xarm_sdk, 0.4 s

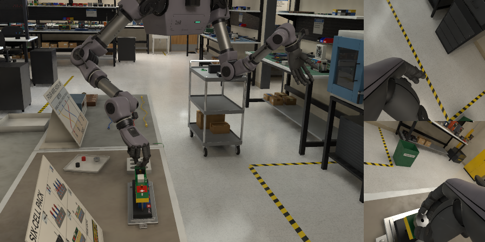R 295 -449 108, -1 1 -100, 100 9 -1, 19, tips 14 30 124, 22 65 125, 5 63 124, -12 42 57, -27 39 52. L 526 349 388, 81 -4 -58, 44 -61 66, 96, tips 15 12 123, 26 -105 124, 5 -106 125, -16 -106 122, -40 -102 103. Base. Camera 1371 -1272 672, -69 67 -29, 69 72 2
right.set_servo_cartesian([295.4, -449.1, 107.6, -179.4, -0.6, 95.1])
right.set_gripper_position(170)
right.move_thumb(14.4, 30.2, 124.1)
right.move_index(22.1, 65.1, 125.2)
right.move_middle(5.0, 63.5, 124.3)
right.move_ring(-11.6, 41.7, 56.9)
right.move_little(-27.5, 38.9, 51.8)
left.set_servo_cartesian([526.0, 348.6, 388.4, 131.6, -28.2, 64.3])
left.set_gripper_position(850)
left.move_thumb(15.0, 12.0, 123.1)
left.move_index(25.9, -105.4, 124.4)
left.move_middle(5.0, -106.2, 125.3)
left.move_ring(-16.1, -106.4, 121.7)
left.move_little(-39.7, -102.1, 103.2)
base.move(0.0, 0.0, 0.0)

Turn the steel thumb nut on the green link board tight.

right.set_servo_cartesian([296.8, -448.0, 106.6, -179.6, -0.1, 50.4])
right.set_gripper_position(42)
right.move_thumb(16.9, 45.0, 119.9)
right.move_index(21.1, 56.3, 122.9)
right.move_middle(5.0, 58.1, 122.4)
right.move_ring(-11.6, 42.5, 56.1)
right.move_little(-27.5, 40.0, 50.6)
left.set_servo_cartesian([526.2, 348.6, 388.4, 131.6, -28.3, 64.4])
left.move_thumb(15.0, 11.9, 123.1)
